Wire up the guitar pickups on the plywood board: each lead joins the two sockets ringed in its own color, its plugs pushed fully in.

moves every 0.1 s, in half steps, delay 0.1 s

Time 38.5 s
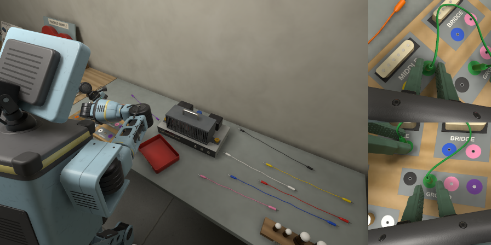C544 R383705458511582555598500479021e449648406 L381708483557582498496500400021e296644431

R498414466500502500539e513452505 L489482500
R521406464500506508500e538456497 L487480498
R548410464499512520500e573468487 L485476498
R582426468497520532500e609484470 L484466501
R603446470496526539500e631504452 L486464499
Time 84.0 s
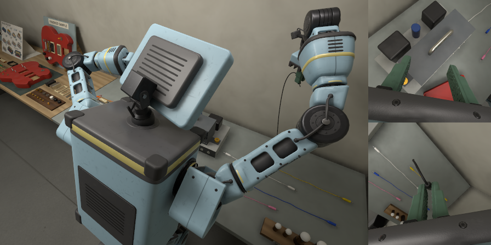C544 R605600405518597515587477543009e584590332 L483644442557582503505500400060e375609450

R385448547515508516500e465468527 L502480493
R382454547514508515500e463472531 L500480494
R382458547514506515500e462474535 L502482496500502500500
R382460549514506515500e459476538 L502484496
R382458549514506515500e453474538 L503484497
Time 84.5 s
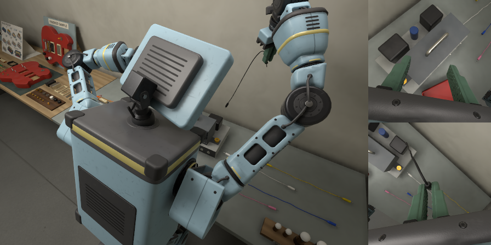C544 R574587419507596527593484534009e575582341 L484639441557582503505500400060e376606450

R381458548512506513500e446472539 L502484496
R384460548511508515500e441474539 L502486496
R382458549512508516500e433476540 L502486496
R384460548512506516500e431478540 L500490497
R388462547511506515500e428486543 L500490497
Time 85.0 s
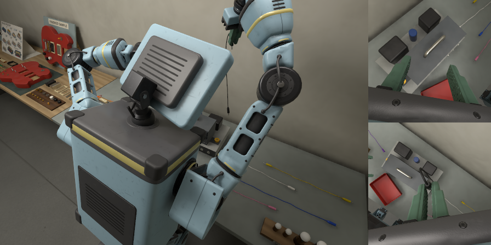C544 R542576432496592538596493526009e559575352 L484635440557582503505500400060e377604450

R402464539511504512500e431486534 L501488499
R424476533508504509500e442492526 L500492497
R460486518505502506500e465496516 L501494499
Re490494501
L501502499
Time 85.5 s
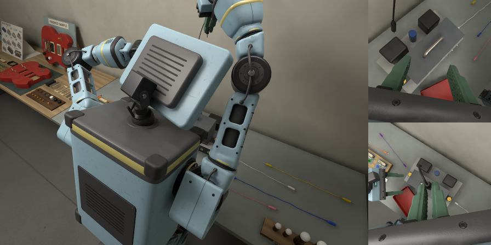C544 R522569441490589545598500522009e543572360 L484633440557582503505500400060e377603449

R501498499500500500500 L501500499
hold
hold
hold
hold
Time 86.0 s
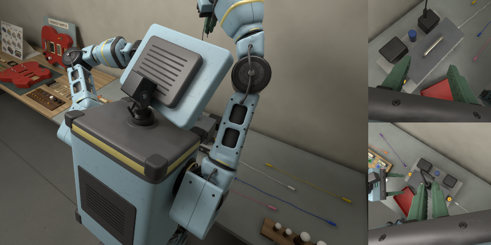C544 R522569441490589545598500522009e543571360 L484633439557582503505500400060e378603449

hold
hold
hold
hold
Re504510510
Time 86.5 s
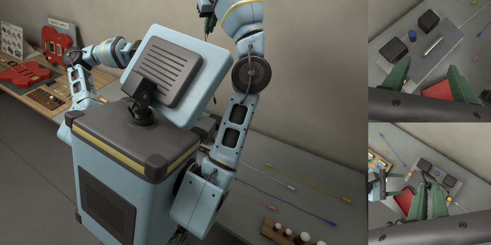C544 R522569441490589545598500522009e543571360 L484633439557582503505500400060e378603449

Re505516517
R501500501
R501500501e500510511
hold
hold
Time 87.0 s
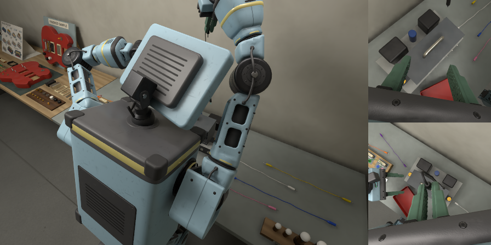C544 R522569441490589545597500522009e543574363 L484633439557582503505500400060e377603449

hold
B500501501
B499503502
B498507504
B496511506
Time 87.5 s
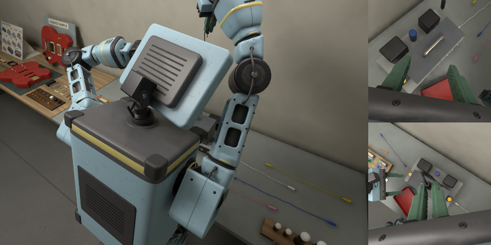C544 R521569441490589545597500523009e543574364 L484633440557582503505500400060e377603449

B495514508
B494517509
B493520511
B492523513
B491526515
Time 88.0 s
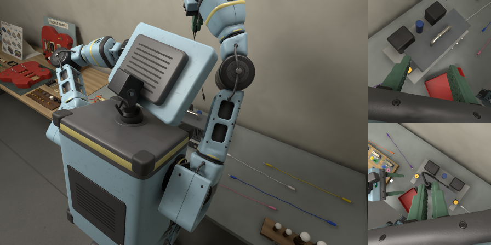C544 R508569445488589544597500526009e533574368 L471633443557582505509500400060e365603449

B490529516
B490531517
B489533518
B488534520
B487536521
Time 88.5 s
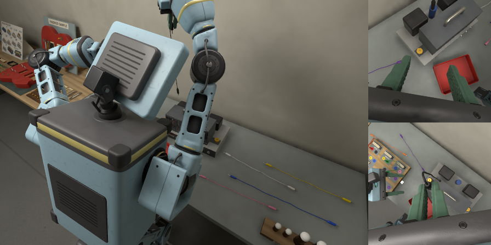C544 R484569452485589543595500532009e515574377 L447633447556582509515500401060e342603446

B487537521
B487538521
B486539522
B486539522
B486539522
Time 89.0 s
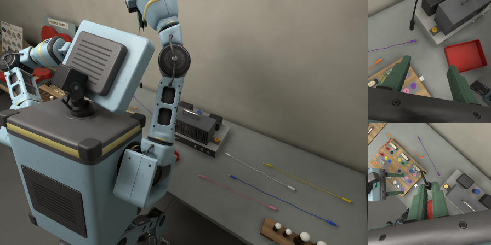C544 R453569459482589542592500540009e490574386 L416633451556582513523500403060e312603441

B487538522
B487538522
B487537521
B487536520
B488534519
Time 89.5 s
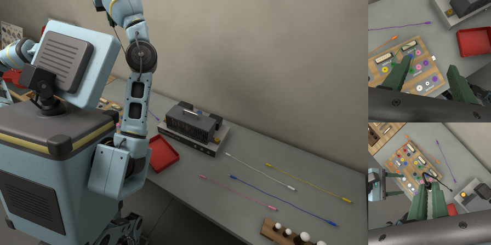C544 R421569462479589540588500547009e465574393 L385633451554582518531500405060e282603434

B489532519
B490530518
B490528516
B491526514
B492523513
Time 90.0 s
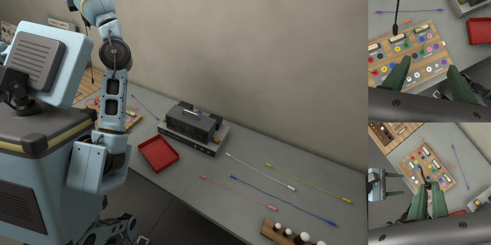C544 R396569464476589539585500553009e443574397 L361633450553582521537500407060e258603425

B493520511
B494517509
B496514508
B497510506
B498506504
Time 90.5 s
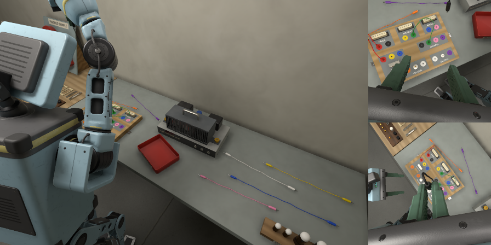C544 R381569463475589538583500556009e430574399 L347633449552582523540500409060e244603420

hold
hold
hold
hold
hold
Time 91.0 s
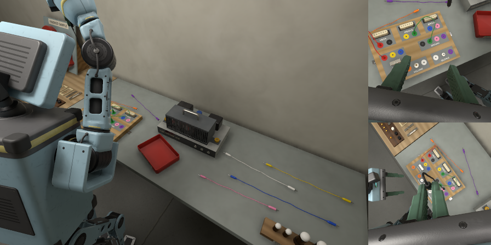C544 R380569463474589538583500556009e428574399 L346633448552582524541500409060e242603419

hold
hold
hold
hold
hold
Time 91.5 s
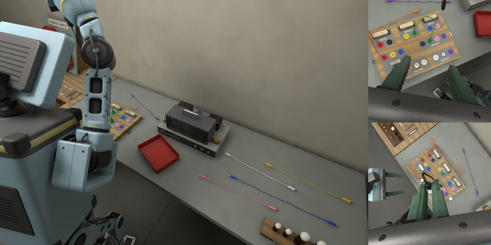C544 R380569463474589538583500556009e428574399 L345633448552582524541500409060e242603419

hold
hold
hold
hold
hold
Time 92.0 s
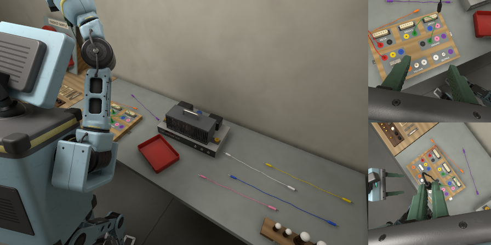C544 R380569463474589538583500556009e428574399 L345633448552582524541500409060e242603419

hold
hold
hold
hold
hold
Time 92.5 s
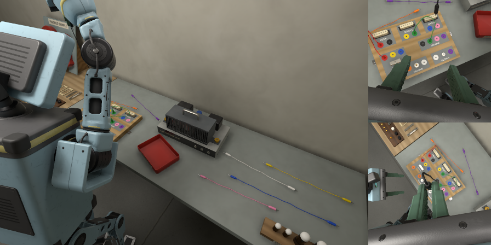C544 R380569463474589538583500556009e428574399 L345633448552582524541500409060e242603419

hold
hold
hold
hold
hold
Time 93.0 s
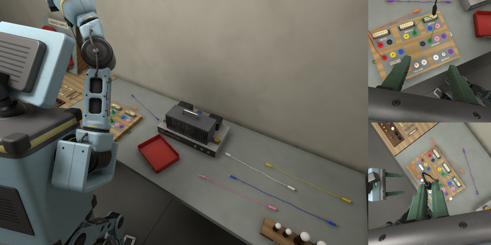C544 R380569463474589538583500556009e428574399 L345633448552582524541500409060e242603419

hold
hold
hold
hold
hold
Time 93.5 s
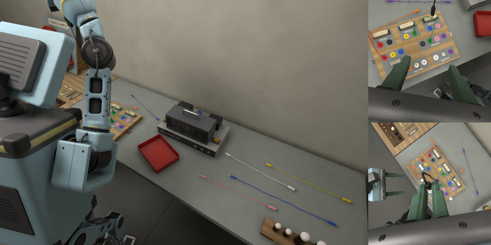C544 R380569463474589538583500556009e428574399 L345633448552582524541500409060e242603419

hold
hold
hold
hold
hold
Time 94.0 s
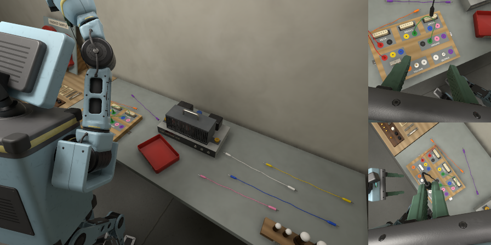C544 R380569463474589538583500556009e428574399 L345633448552582524541500409060e242603419

hold
hold
hold
hold
hold
